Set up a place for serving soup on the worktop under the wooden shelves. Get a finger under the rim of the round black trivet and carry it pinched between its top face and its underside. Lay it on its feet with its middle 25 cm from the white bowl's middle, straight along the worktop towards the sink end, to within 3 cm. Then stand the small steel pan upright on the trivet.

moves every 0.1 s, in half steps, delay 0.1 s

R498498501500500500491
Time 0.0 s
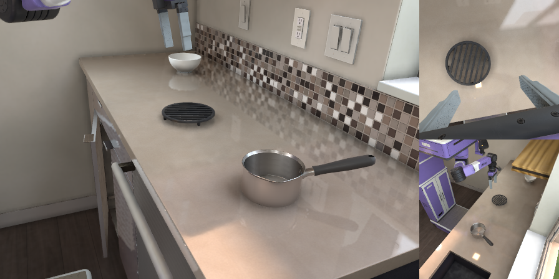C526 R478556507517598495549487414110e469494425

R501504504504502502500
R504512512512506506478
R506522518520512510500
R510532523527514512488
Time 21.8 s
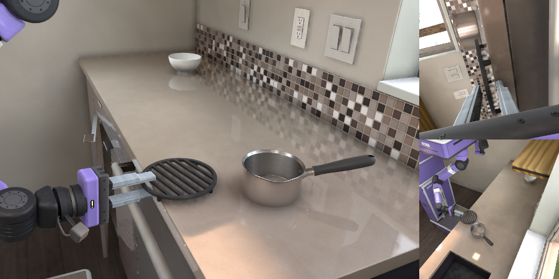C526 R470611417582509556493600495028e342577415

hold
hold
hold
hold
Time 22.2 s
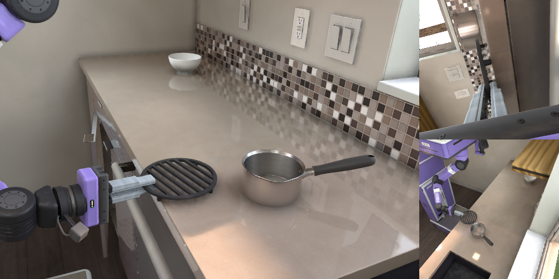C526 R470610417583508556493600496009e342577415

hold
R502490503
R503476508
R509456521494498505500
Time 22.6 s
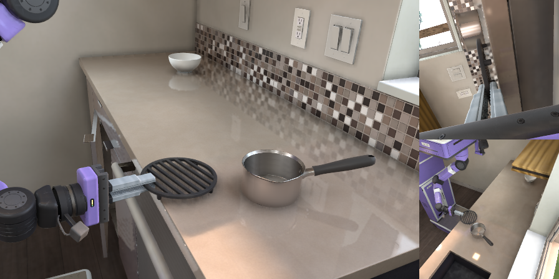C526 R471609417583507556494600497007e342578416

R517434538494496505500
R527428560497496502500
R534434577497496502500
R542444587497496502500
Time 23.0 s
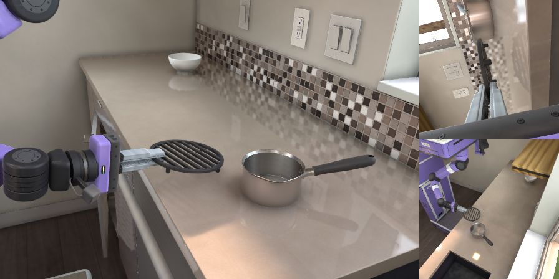C526 R476597427581515556488599491007e339568410

R547456590498496504500
R550466593498494504500
R552472594496494505500
R555478594496494505500
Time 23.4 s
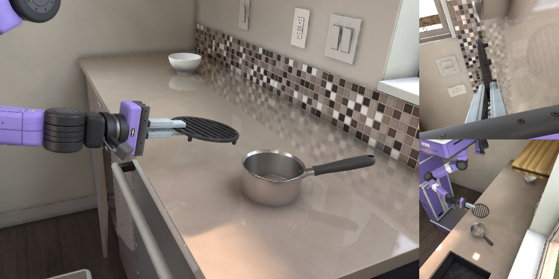C526 R486588447578522558483598487007e348557397

R555480594495494504500
R554482595495496504500
R552484596496494505500
R552486599496494505500
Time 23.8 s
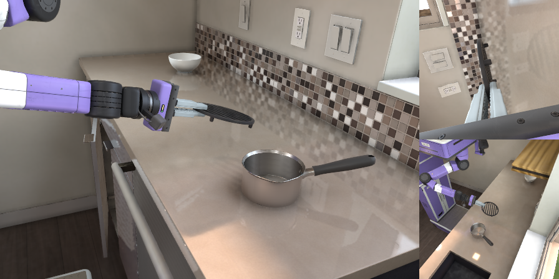C526 R498585468575529559478596481007e378537381

R550488600495494504500
R544488603495494504500
R541488602498496504500e655452547
R535488604497496502500e641464558
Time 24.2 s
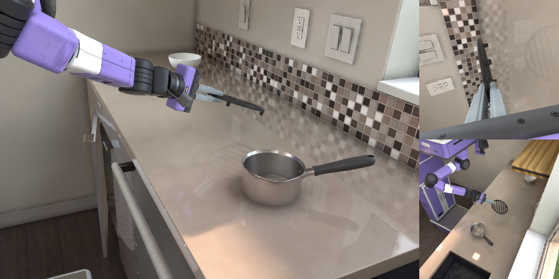C526 R509583490571536560473593476007e418519383

R528488608497496502500e627478569
R519490609498496501500e614486571
R512490610500494500500e601496578
R505488610500494500500e591500581
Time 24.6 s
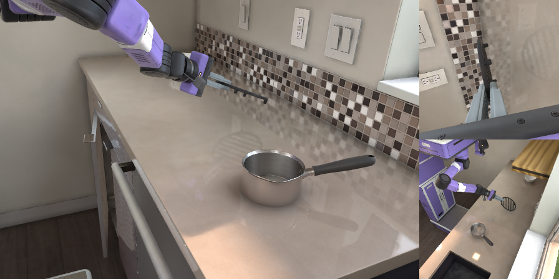C526 R515582513568540561471592473007e449511399

R496490609500496500500e584504589
R488490608e577510592
R481490609502496499500e567516593
R475492608e560518597
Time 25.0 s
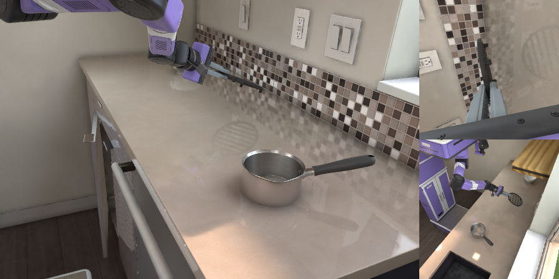C526 R514581538567542562470591471007e468509419

R471494606502496499500
R465496605502496499500
R464498604e540526601
R460500602502498499500e532528607
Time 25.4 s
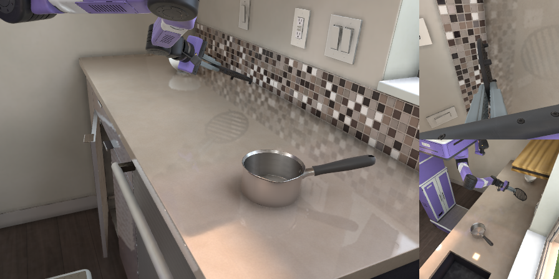C526 R507581561565543563469590470007e481513442

R457502602502496499500e524530606
R456504600e517532606
R456508597e511538605
R459516587e502540597
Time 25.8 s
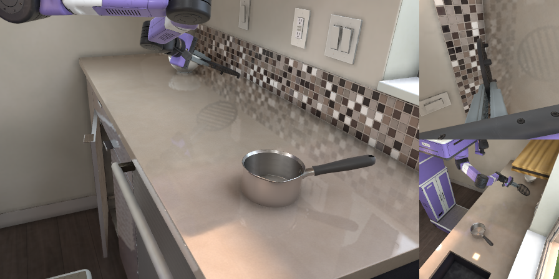C526 R498583584564543564470590469007e487518466

R466518574e497536581
R479514552503498498500e496526551
R491512527
R497504510
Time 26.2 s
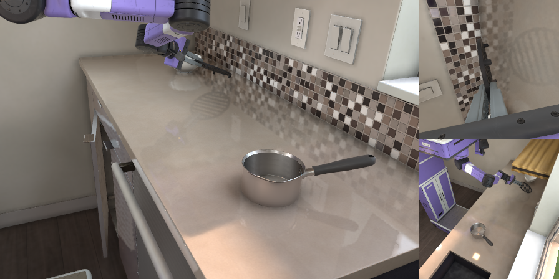C526 R493588599563543564470590469007e486525485

hold
hold
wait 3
R501492494
hold
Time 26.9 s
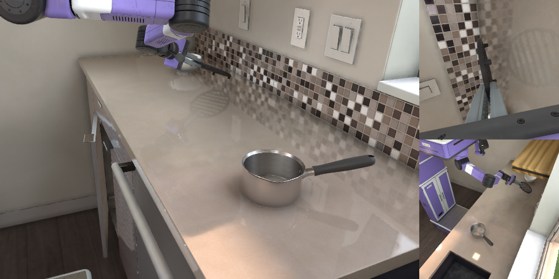C526 R492589600563543564470590469007e486526486

hold
hold
R497502500503500498500
R496512501506500498500
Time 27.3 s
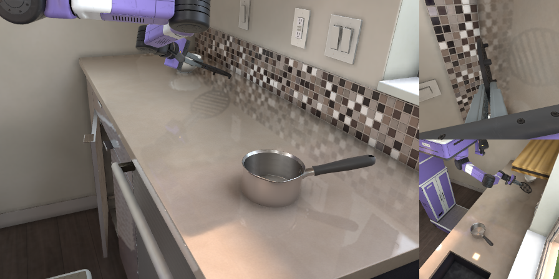C526 R493588599563543564470590469007e486526485

R495522504506500501500
R495526504504502502500
R495524504506502501500
R494524502
